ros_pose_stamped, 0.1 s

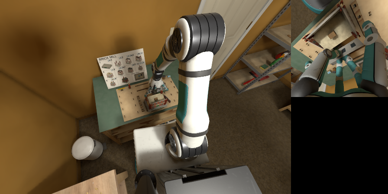R 503 20 175, 3 1 -100, 98 18 3, 3, tips 0 -8 146, 90 -29 145, 6 8 147, -6 8 148, -95 -31 143. Base. Camera 9 177 920, 50 -8 -86, -16 -99 0
pose: {position: {x: 0.5034, y: 0.0202, z: 0.1748}, orientation: {x: 0.641, y: 0.767, z: 0.012, w: 0.010}}
gripper: {position: 0.0026}
thumb: {thumb_x: 0.0000, thumb_y: -0.0077, thumb_z: 0.1461}
index: {index_x: 0.0895, index_y: -0.0288, index_z: 0.1450}
middle: {middle_x: 0.0064, middle_y: 0.0080, middle_z: 0.1475}
ring: {ring_x: -0.0061, ring_y: 0.0078, ring_z: 0.1476}
little: {little_x: -0.0949, little_y: -0.0308, little_z: 0.1433}
base: {forward: 0.0000, left: 0.0000, turn_left: 0.000}

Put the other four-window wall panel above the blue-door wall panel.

pose: {position: {x: 0.5034, y: 0.0202, z: 0.1719}, orientation: {x: 0.641, y: 0.767, z: 0.014, w: 0.014}}
gripper: {position: 0.0000}
thumb: {thumb_x: 0.0000, thumb_y: -0.0013, thumb_z: 0.1425}
index: {index_x: 0.0895, index_y: -0.0287, index_z: 0.1451}
middle: {middle_x: 0.0012, middle_y: 0.0020, middle_z: 0.1433}
ring: {ring_x: 0.0008, ring_y: -0.0003, ring_z: 0.1417}
little: {little_x: -0.0995, little_y: -0.0322, little_z: 0.1399}
base: {forward: 0.0000, left: 0.0001, turn_left: 0.000}
